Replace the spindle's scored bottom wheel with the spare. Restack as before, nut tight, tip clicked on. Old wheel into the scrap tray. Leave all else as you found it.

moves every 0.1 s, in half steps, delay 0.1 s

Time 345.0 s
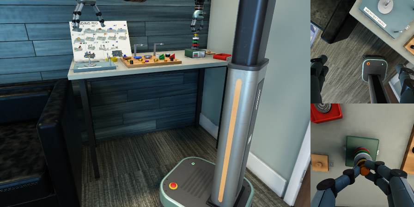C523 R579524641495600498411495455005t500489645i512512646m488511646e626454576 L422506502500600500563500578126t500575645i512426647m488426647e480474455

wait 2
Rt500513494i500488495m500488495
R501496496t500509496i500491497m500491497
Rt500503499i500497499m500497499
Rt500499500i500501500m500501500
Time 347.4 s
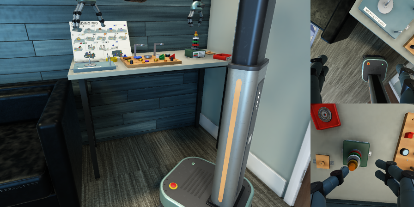C523 R573510631499600500411499454050t500466646i512533647m488533647e632446578 L422506502500600500563500578126t500575645i512426647m488426647e480474455

R491488481
R498494493
hold
hold
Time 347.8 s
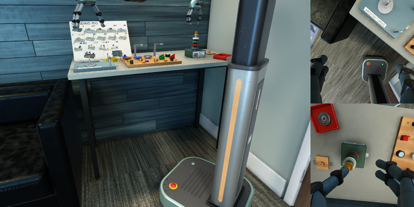C523 R571508628500600500411500454050t500466646i512534647m488533647e633446578 L422506502500600500563500578126t500575645i512426647m488426647e480474455

hold
hold
R500498494
hold
hold
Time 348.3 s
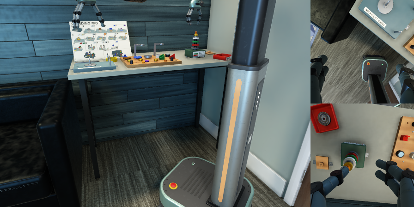C523 R570508628500600500411500454050t500466646i512534647m488533647e633446578 L422506502500600500563500578126t500575645i512426647m488426647e480474455

hold
hold
hold
hold
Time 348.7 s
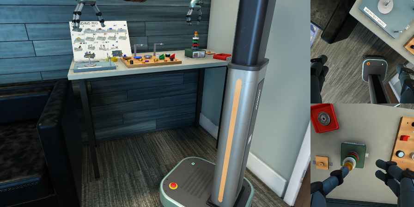C523 R570508628500600500411500454050t500466646i512534647m488533647e633446578 L422506502500600500563500578126t500575645i512426647m488426647e480474455

hold
hold
hold
hold
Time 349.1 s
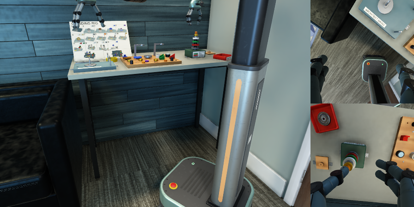C523 R570508628500600500411500454050t500466646i512534647m488533647e633446578 L422506502500600500563500578126t500575645i512426647m488426647e480474455

done
